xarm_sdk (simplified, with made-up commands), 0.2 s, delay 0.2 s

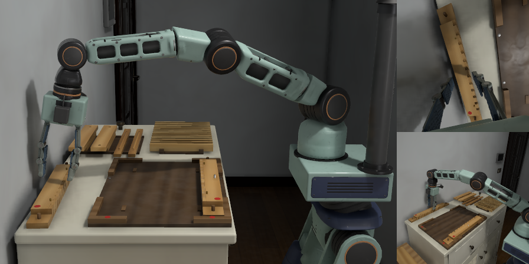R 716 225 55, 17 0 -98, -98 -5 -17, 55. Base. Camera 397 1505 480, -1 -97 -25, -100 1 1
arm.set_servo_cartesian([716.2, 224.7, 55.5, -170.0, -0.5, -87.2])
arm.set_gripper_position(340)
base.move(0.0, 0.0, 0.0)

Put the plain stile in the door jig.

arm.set_servo_cartesian([720.4, 225.0, 31.8, -169.7, -0.1, -87.2])
base.move(-0.2, 0.0, 0.0)
